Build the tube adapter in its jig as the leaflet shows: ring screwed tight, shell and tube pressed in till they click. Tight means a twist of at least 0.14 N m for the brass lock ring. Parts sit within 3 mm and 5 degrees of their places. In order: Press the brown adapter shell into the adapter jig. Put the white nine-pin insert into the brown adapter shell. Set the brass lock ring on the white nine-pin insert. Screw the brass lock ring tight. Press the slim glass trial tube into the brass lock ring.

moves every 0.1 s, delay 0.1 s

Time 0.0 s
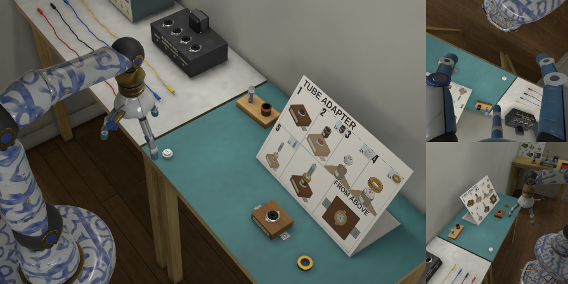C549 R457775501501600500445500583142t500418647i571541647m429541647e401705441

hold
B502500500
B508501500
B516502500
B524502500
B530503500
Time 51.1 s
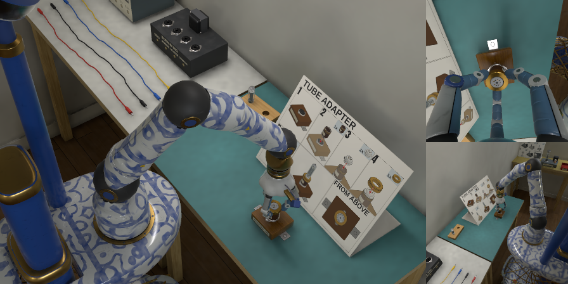C549 R544837491501600498401501515035t500475646i522512646m478513646e489718469

R500499500501553501500
R500499500500553500500t500515493i481491491
R500499500500553500500
R500499500500552500500
R500499501500553500500
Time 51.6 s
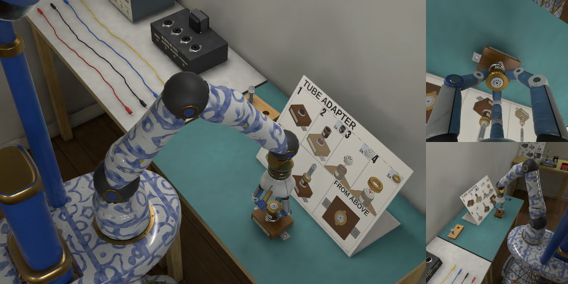C549 R544837491499600500459500591035t500475646i522512646m477513646e488718475

R500499501499553499500
R500499501499552500500
R500499501500552500500
R501499500500553500500
R500499500499553500500
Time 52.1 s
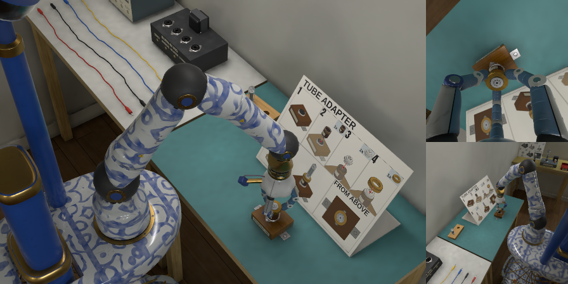C549 R544837491500600500554500584035t500475646i522512646m477513646e487717481

R500499501499554500500
R500499501499554500500
R500499500499552500500
R500499500499553500500
R500499500500553501500
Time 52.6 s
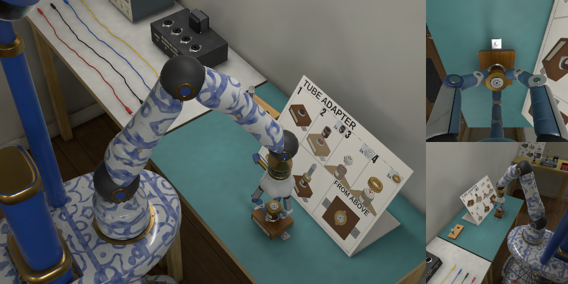C549 R544838491500600500600500500035t500475646i522512646m477513646e486717487

R500500501500553501500
R500500501499553500500
R500499501499552500500
R500500501499553501500
R500500500499552501500t500514494m520488489
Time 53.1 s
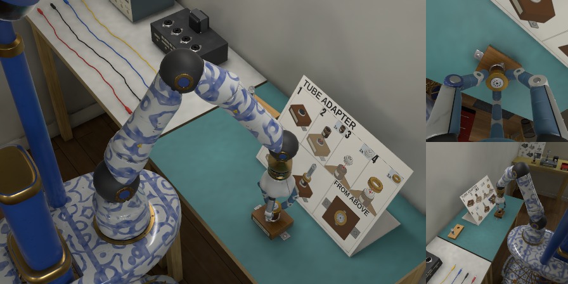C549 R545838491500600500554500416035t500475646i521512646m477513646e486718494

R499500501499553501500
R499500501500554501500
R499500501500553500500
R499500501499553501500
R499500501499553501500
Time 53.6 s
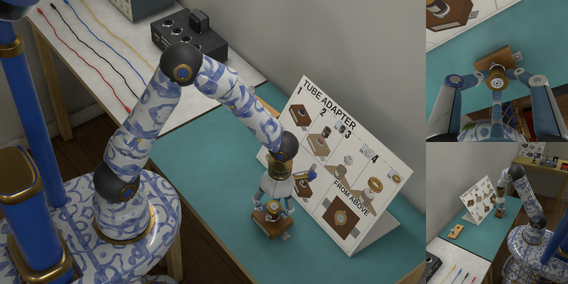C549 R545838491500600500458500409035t500476646i522513646m477513646e485720501

R499500501500553501500
R499500502500553501500
R499500502500553501500
R499500502500551501500t500510496i485493494m514490493
R499500502500544501500t500504499i494498498m505497498
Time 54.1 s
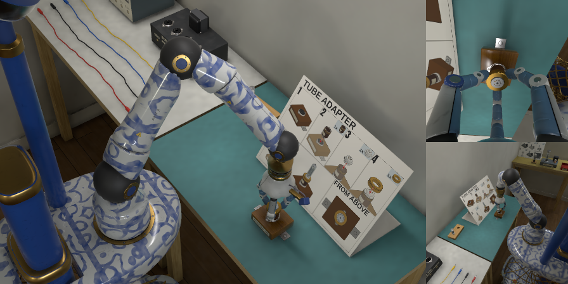C549 R545837490500600500401500486035t500476646i523512646m478513646e484723510

R500501502500534501500t500499500i500501500m499500500e500512520
R500501502500519501500i500501500m498501500
Rt500499500i500501500m497501500
Rt500498499i499501499m497501500
R499500500t500496499i501502499m496502500
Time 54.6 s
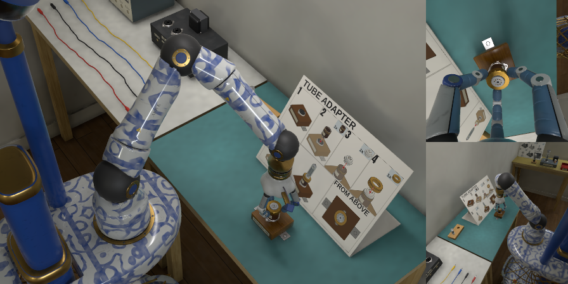C549 R545838491500600500404500527041t500473646i527514646m476514646e484727518

R499500500500500500500
Rt500498500i501502500
R500500499500492500500t500499501
R500500499500478500500t500498501m499500501
R500500500501463500500
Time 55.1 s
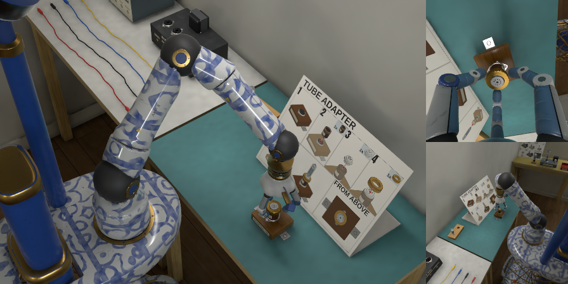C549 R544838491500600500402500518047t500469646i528516646m473516646e484727517

R500499500501451499500i501500501m499500501
R500499499501444499500
R499499500500442499500
R500499500500441499500
R500499500501442499500
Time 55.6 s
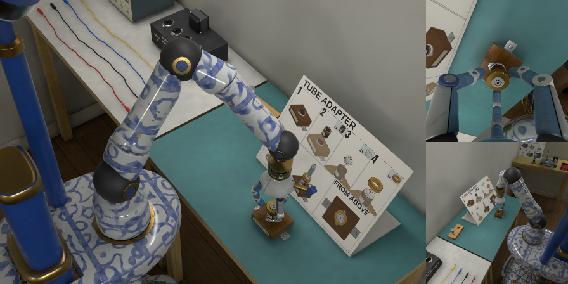C549 R544838491500600499429500429049t500468646i529516647m472516647e484722508

R500500499501441500500
R500500499501442500500
R500499500501443500500
R500499500501442499500
R500500500501442499500
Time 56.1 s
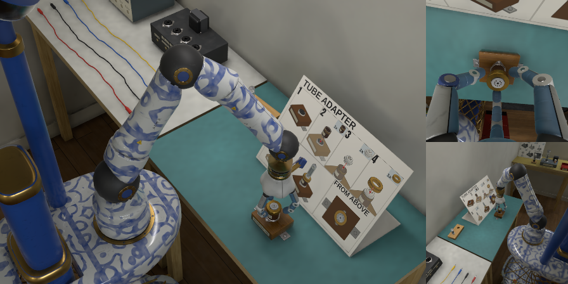C549 R544838491500600500532500405049t500468646i529516647m472516647e485719498

R500500500501442500500
R500499499500442500500
R500499499500443500500
R500500500501442500500
R500500500501441500500
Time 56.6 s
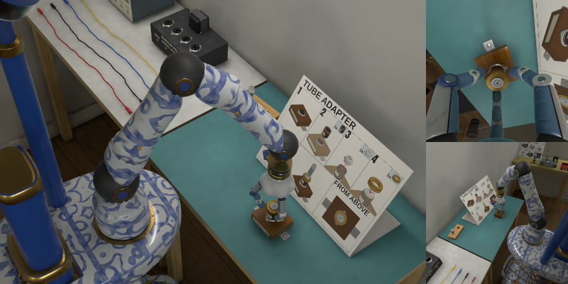C549 R544838491500600499599500485049t500468646i529516647m472516647e486718491

R500499500501441500500
R500499500501443500500
R500500499501442500500
R500500499500442500500
R500500500500442500500
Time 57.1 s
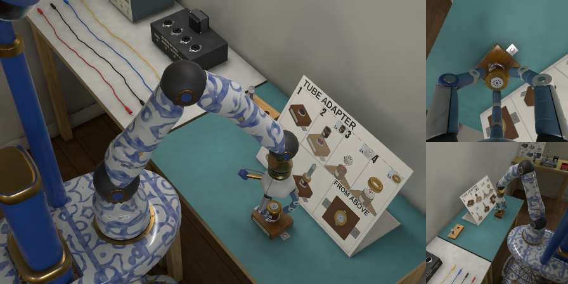C549 R544838491500600500548500588049t500468646i529516647m472516647e487717482

R500500500501442500500
R500500500501442500500
R500500499500442500500
R500499500500442500500
R500499500501442500500
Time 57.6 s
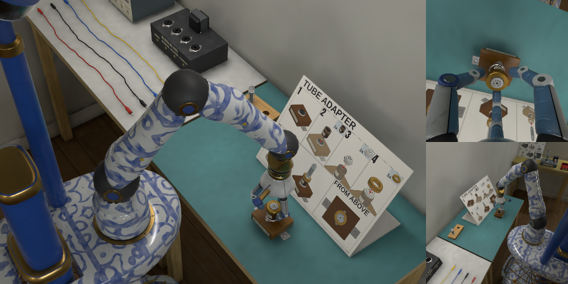C549 R544838491500600499453500588049t500468646i529516647m472516647e488717476

R500500499501442500500
R500500499501442500500
R500500500501447500500t500505501i495497500m506497500
R500500500500457500500t500510501i490495500m511494500
R500500500500471500500t500511500i490494500
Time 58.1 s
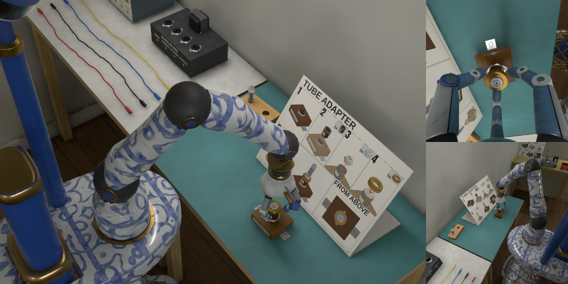C549 R544838491500600500400500497040t500472647i524514647m476514647e490719468

R500500500500487500500t500503498i495497498m506497497
Rt500508495i489493494m514493493
Rt500513494i484491491m519490490
Rt500510496i488493494m515493493
R500499500500507500500
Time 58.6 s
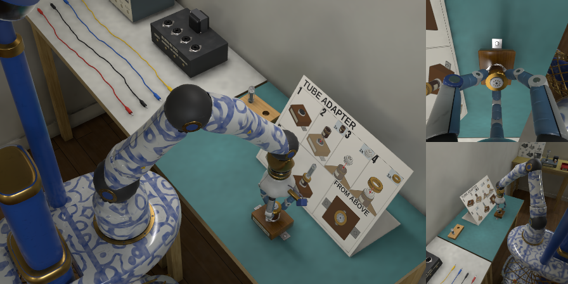C549 R544838491500600500401500486035t500474646i522512646m477512647e490719467

R500499500500520500500
R500499500500535499500
R500499500500547499500t500510496i486494494m514490493
R500499500500552500500t500512495i484493493m515488492
R500499500500554500500t500514494i482492491m517487490
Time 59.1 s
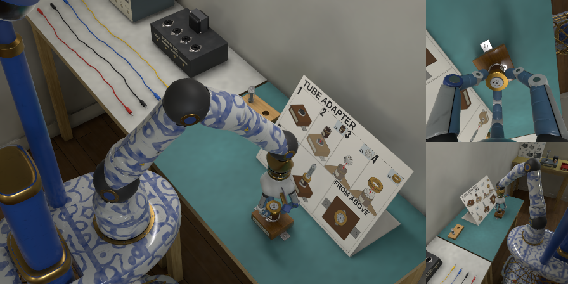C549 R544838491500600500410500543035t500474646i523511646m478514646e489718470

R500499500499555500500i481492491m518487490
R500499500499555500500
R500499500500555500500
R500499500500555500500
R500499500500555501500
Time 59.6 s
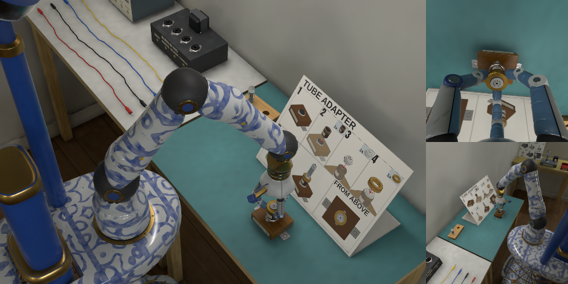C549 R544838491500600500491500600035t500474646i522512646m478513646e488717477

R500499500500554501500
R500499500499554500500
R500499500499555500500
R500499500500555500500
R500499500500555501500
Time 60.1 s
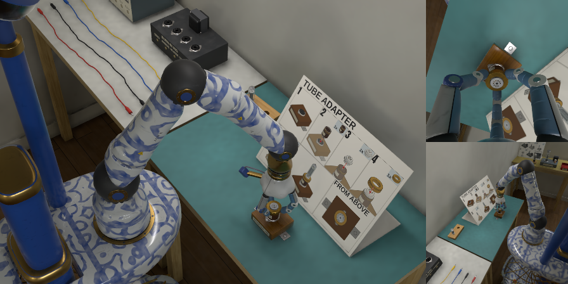C549 R544838491500600500581500559035t500474646i522512646m478513646e487717484

R500500500500554501500
R500500500499555500500i481492491m518486490
R499499500499555500500
R499499501500554501500
R499500501500554501500
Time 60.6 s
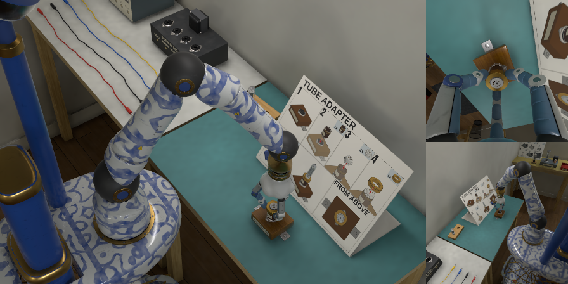C549 R544838491500600500592500460035t500474646i522512646m477512646e486718490

R499500501499554501500
R499500501499555501500
R499500501500555500500
R499500501500554500500
R499500501499555501500
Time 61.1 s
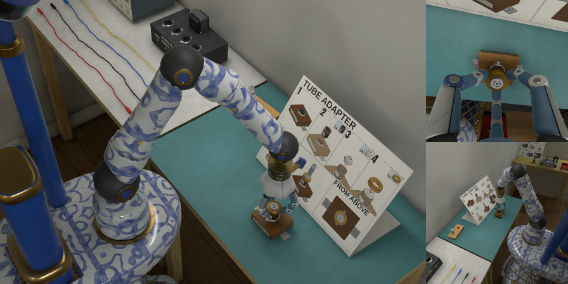C549 R545838490500600500513500401035t500475646i521513646m477512646e486719498

R499500502499554501500
R499500502500554501500
R499500502500555501500i483489491m519488490e499508521
R499500502500555501500
R499500502499554501500
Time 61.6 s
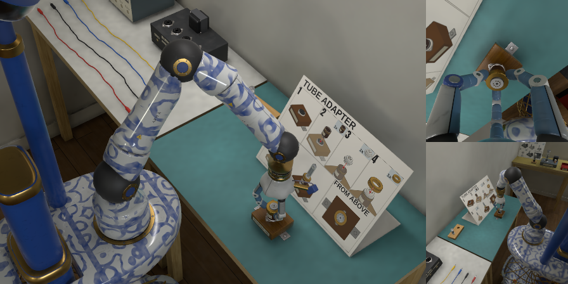C549 R544838490500600500421500438035t500475646i522513646m478512646e485722507

R500501502499554501500
R500501502500550501500t500507497i490495496m509493496
R500500502500542501500t500501500i499500500m499500500
R500500501500527501500t500499500i500501500
R500501501500512500500t500499500i500502500m498500500
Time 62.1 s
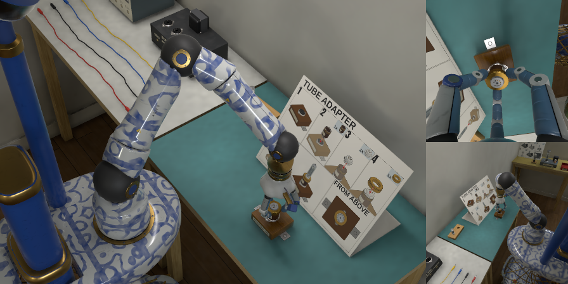C549 R545838491500600500402500522038t500473646i525512646m478513646e484727517

R499501501t500498500i500502500m498501500
Rt500498500i501502500m497501500
Rt500496500i502502500m497502500
Rt500497500
Rt500499500m497502500
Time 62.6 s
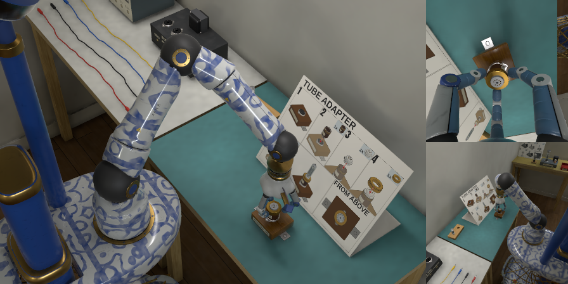C549 R544838491500600500404500527045t500469646i527515647m475515646e484727518

R500500499t500499500
Ri501501500
hold
hold
R500500500500485500500m499500500
R500500500500469500500
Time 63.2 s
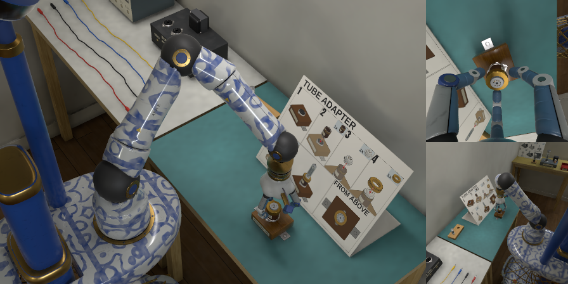C549 R544838491500600500403500525049t500468646i529516647m472516646e484727518

R500500500500456500500
R500499500501446499500
R500499500501442499500
R500499499501441499500
R500499500501441499500
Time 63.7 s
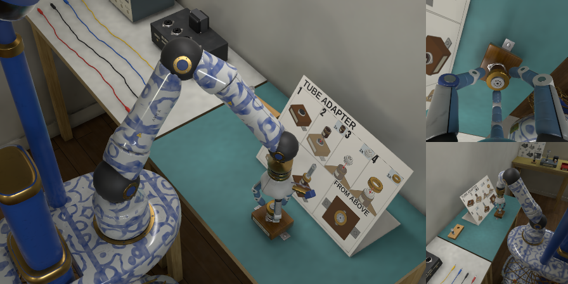C549 R544838491500600500422500437050t500468646i529516647m471516646e485723509

R500499500501441499500
R500500499500442499500
R500500499500442499500
R500500499501441500500
R500499500501442500500
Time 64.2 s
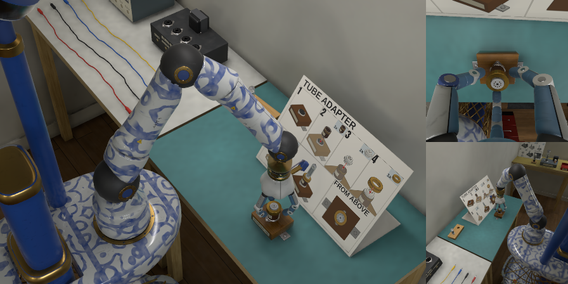C549 R544838491500600500522500402050t500468646i529516647m471516646e485719499

R500499500501441500500
R500499500501442500500
R500500500501442499500
R500500500501442499500
R500500499500441500500
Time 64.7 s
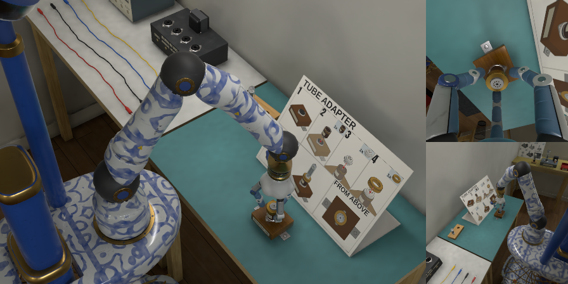C549 R544838491500600500597500476050t500468646i529516647m471516646e486718491

R500499499500441500500
R500499500501441500500
R500500500501442500500
R500500500500441500500
R500500499500441500500
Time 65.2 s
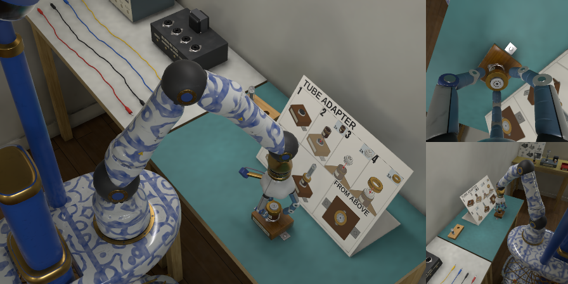C549 R544838491500600500565500576050t500468646i529516647m471516646e487717484

R500499499501442500500
R500500500501442500500
R500500500500442500500
R500500500500441500500
R500500500501442500500
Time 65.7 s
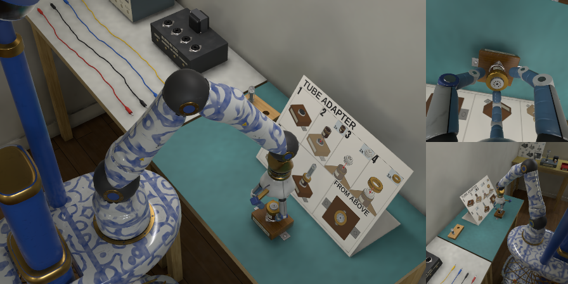C549 R544838491500600500460500592050t500468646i529516647m471516646e488718477

R500500499501444500500t500502500i498499500m502499500
R500500499501451500500t500507500i493496500m507497500
R500500500500462500500t500511500i490494500m510495500
R500499500500479500500t500505500i496497500m505498500
Rt500502499i496497498m506497498
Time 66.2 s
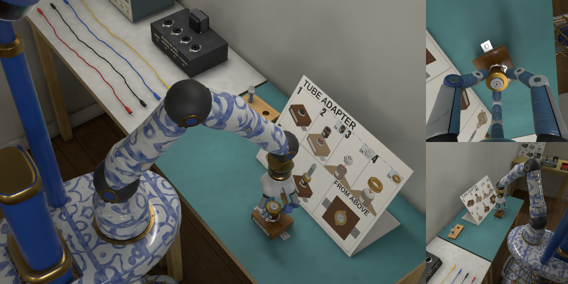C549 R544838491500600500404500528037t500474647i523513647m476514647e490719470

Rt500506496i490494494m512494494
Rt500509496i487493494m514493493
R500500500500502499500t500509496i488494494m514493493
R500499500500513499500t500508497i489495495m513494494
R500499500500527500500
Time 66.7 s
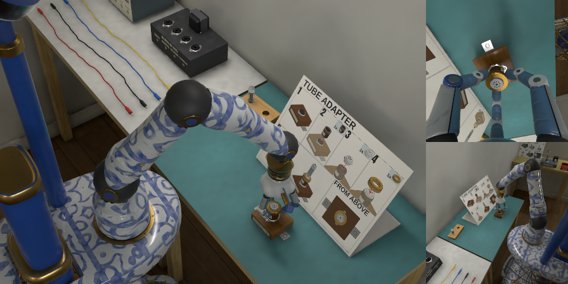C549 R544838491500600500404500530036t500475645i522512646m476513646e490719470

R500499500500540500500
R500499500500550500500t500508496i488494494m513493494
R500499500500553500500t500510496i485493493m515491493
R500499500499554500500t500512495i483492492m517490492
R500499501499553500500i482492491m517489491
